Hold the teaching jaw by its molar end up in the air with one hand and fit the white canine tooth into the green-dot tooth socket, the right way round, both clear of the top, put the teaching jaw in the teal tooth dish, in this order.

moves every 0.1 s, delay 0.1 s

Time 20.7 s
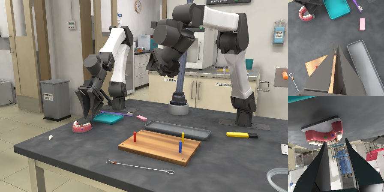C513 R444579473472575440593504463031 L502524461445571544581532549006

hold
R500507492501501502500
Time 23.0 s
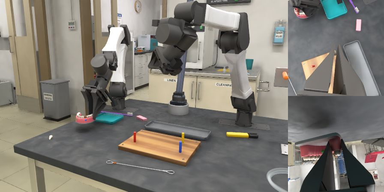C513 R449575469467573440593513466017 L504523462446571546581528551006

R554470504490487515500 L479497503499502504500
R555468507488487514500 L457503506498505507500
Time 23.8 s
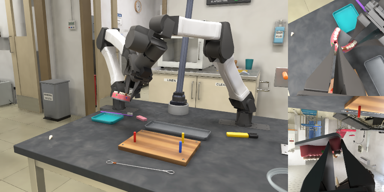C513 R482557473472547416593534487017 L480529468443567548581539543006

L496510503500500498500
hold
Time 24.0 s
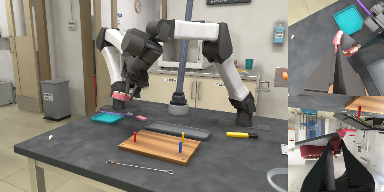C513 R482557473472547416593534488017 L478531470442566548581540542006

L498508500
R497499502 L498507501
L497506506499499498500
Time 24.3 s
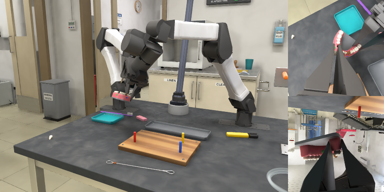C513 R482557473472547416593534488017 L478531470442566548581540542006

L496507512498497497500
L495513517498496495500
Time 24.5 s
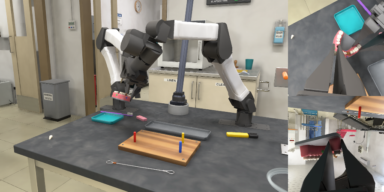C513 R482557473471547417593534488017 L478532471443567547581540542006

L495516518498496495500
L495512514498497497500
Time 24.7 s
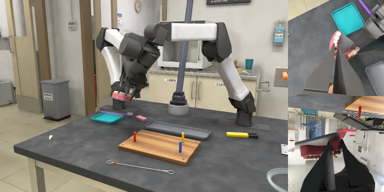C513 R482557473471547417593535488017 L477536474445570546582536544006

L496506509498497499500
L497500505498498501500
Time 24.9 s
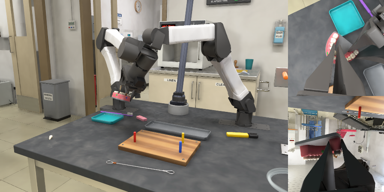C513 R482557473471547417593535488017 L476539476446572544582534545006

L498497503
hold
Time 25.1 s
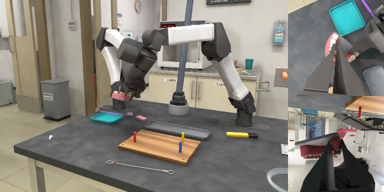C513 R482557473471547417593535488017 L475540476446572543582534546006

L500494501499500502500
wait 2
L500496502
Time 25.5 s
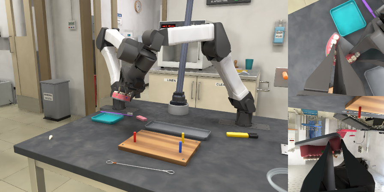C513 R482557473471547417593535488017 L475540476445572543582535546006

L500499501
L499506498499500500500
L498512496500500499500
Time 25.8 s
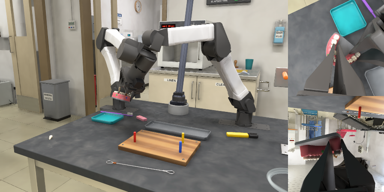C513 R482557473471547417593535488017 L475541476445572543582535546006

L497513497500500499500
L496514497
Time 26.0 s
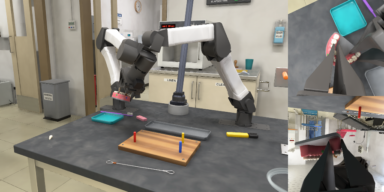C513 R482557473471547417593535488017 L475541475445572543582535546006

hold
hold
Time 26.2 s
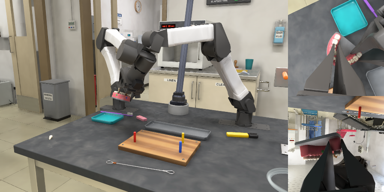C513 R482557473471547417593535488017 L474542475445571543581536546006

hold
hold
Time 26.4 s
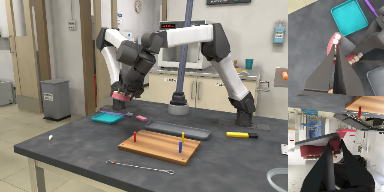C513 R482557473471547417593535488017 L474542475445572543581535546006

R498497501 L499514497500500498500
R498496500498501500500 L499517495500499497500
R499494499 L499519495
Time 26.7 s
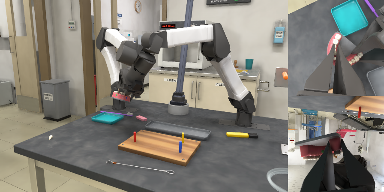C513 R482557473471547417593535488017 L474543475445572543582535546006

R499492499497501500500 L499518494
R499491498496501499500 L499521493499499497500
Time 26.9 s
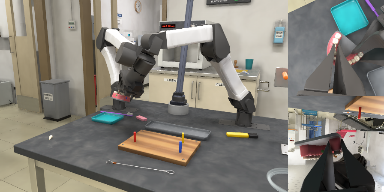C513 R482558473471547417593535488017 L474543475445572543582535546006

R500489497 L499522491498498496500
R500489497495501499500 L500522491
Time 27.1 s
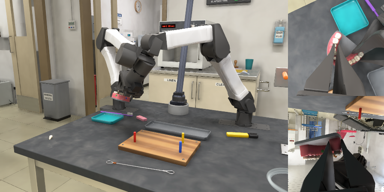C513 R482558474471548417593535488017 L474544475445571543582535546006

L500522491
hold
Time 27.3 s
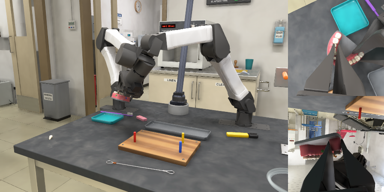C513 R482558474471548417593535488017 L474544475445571543582535546006

L500521491
R500491497 L500520492
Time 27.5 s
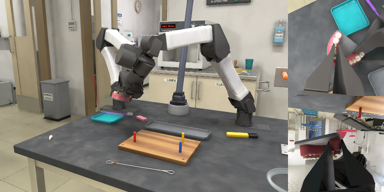C513 R482558474471548417593535488017 L474545475445571543582535546006

R499494498497501500500 L500514494499499497500
R498496500498501500500 L501509497500500498512
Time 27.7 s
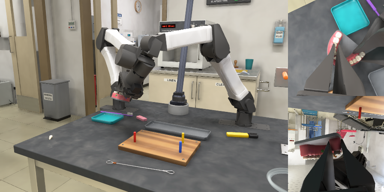C513 R482558474471547417593535488017 L474545475445571543582535546006

R498497500 L501508497
L501508497501500498500
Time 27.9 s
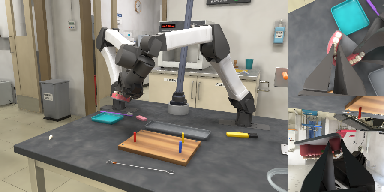C513 R481557474471547417593535488017 L474545475445571543582535546017

R499498500499501501500
R499498500499501500500 L501505498500500499500
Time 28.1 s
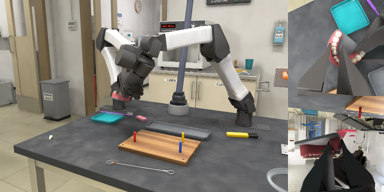C513 R482557474471547417593535488017 L474545475445571543582535546018

R500497501499501499500 L504495498499500501500
R501495502499500497500 L508486498497501503500
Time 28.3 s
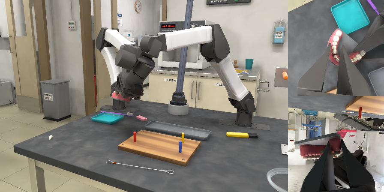C513 R481557474471547417593535488017 L474545474445571543582535546018

R501495504499499494500 L509481503494503506500
R502495506499499492500 L507480507491505510500
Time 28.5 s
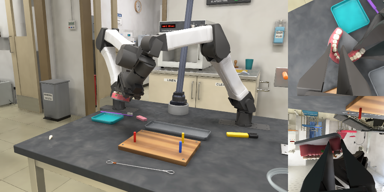C513 R481558474472548417593534488017 L474544475445571543582536545018

R502495507499499491500 L505482506490506512500
R501496508499500491500 L504485506490507512500
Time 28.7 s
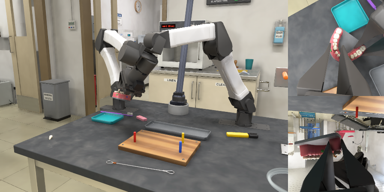C513 R482557475475549417595529489017 L476542475442571541581542541018

R501495508499500491500 L504487507490508512500
R501495508499499491500 L505489508491509512500
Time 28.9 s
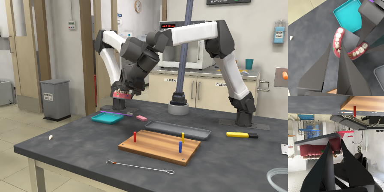C513 R482556477478550416597524489017 L476539476439569540579550535018

R501496509499499492500 L505491507491509512500
R501496509499499491500 L506491506492509512507
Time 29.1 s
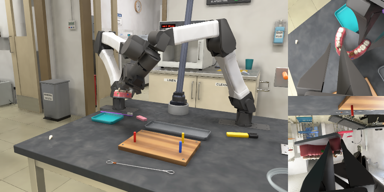C513 R483555478482551416598519490017 L477539477437567539578556529018

R501496509499500491500 L507491504492509511500
R501496510500500491500 L508491502492508511504
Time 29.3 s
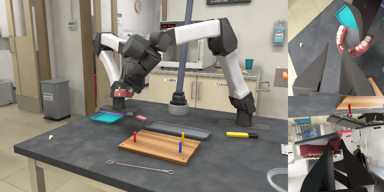C513 R483555480485552416599514491017 L477538477435565539575562523025

R502496510500500492500 L507491503492508512500
R502496510500499492500 L507492503492509512505
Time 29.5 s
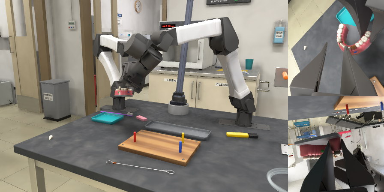C513 R484554481488552416599509491017 L479537477433563539573567516029

R502494509499499491500 L508493503492509512500
R503493509499499490500 L508494503493509511505
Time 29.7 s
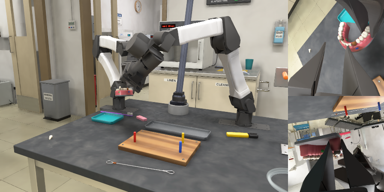C513 R484554483491553416600505492017 L479537478431561540569572509034

R503493510499500491500 L509495503493509511500
R503494510499500491500 L508496504493510511505
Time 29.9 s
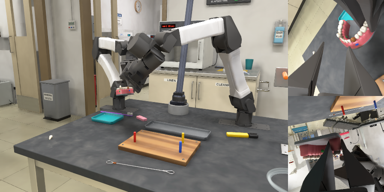C513 R485553485494554416600499493017 L481537478430559541565576503039

R503493510499500491500 L508497505493510511500
R504492510499499491500 L508497507494510512505
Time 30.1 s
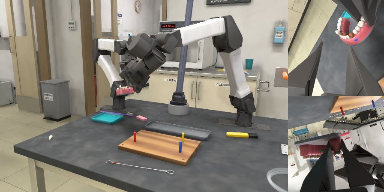C513 R485553487496554416600495492017 L482537479429556543561579496044

R504493510499498491500 L508498509494510512500
R504493510499498490500 L508499512494511512505
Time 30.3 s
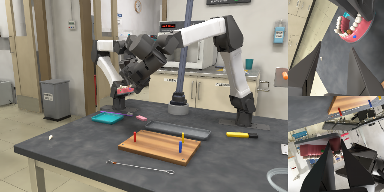C513 R485553489500555416599490493017 L483537480429554545556582490049

R504492510499499490500 L508499512494511511500
R504494510499500491500 L509499512494511511505
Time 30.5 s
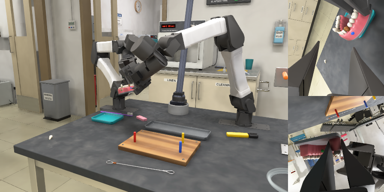C513 R486552490504554416599485495017 L484538482428551547550585484054

R504493510499500491500 L510500513495511511500
R504493510499499491500 L510501514495511511500
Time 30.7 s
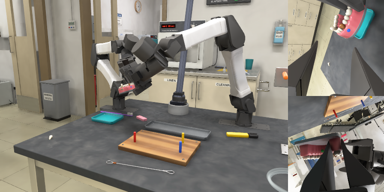C513 R487552492507555416598480495017 L485539483428549550544587479059

R505493511499498491500 L509502515495512512500
R505494510499499491500 L508502515496511511500
